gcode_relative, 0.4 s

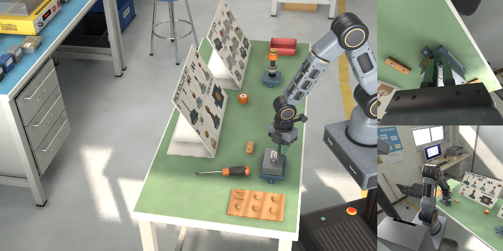R 384 -46 886, -1 0 -100, -49 87 0, 13. Base. Camera 1055 1266 2142, -19 -77 -61, -96 28 -5

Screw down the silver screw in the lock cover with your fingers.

G91 G1 X0.0 Y-0.1 Z0.0 A0.7 B-0.4 C48.0 S13.0
